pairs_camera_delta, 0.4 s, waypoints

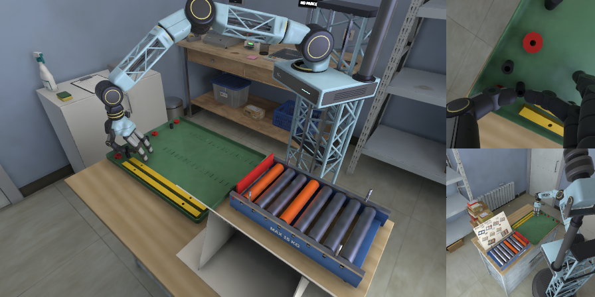R -420 16 1120, 2 80 60, 99 7 -13, 10, tips 0 -18 158, 30 94 176, 0 16 159, -30 95 176. Base. Camera 715, 0 -80 -60

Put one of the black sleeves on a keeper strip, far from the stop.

position x=-1 y=-1 z=+0 rotation rx=+0.2 ry=-0.5 rz=-0.2 grip=+2 thumb thumb_x=+0 thumb_y=-1 thumb_z=+0 index index_x=+0 index_y=+0 index_z=+0 middle middle_x=+0 middle_y=+1 middle_z=+0 ring ring_x=+0 ring_y=+0 ring_z=+0 | base forward=+0 left=+0 turn_left=+0.0
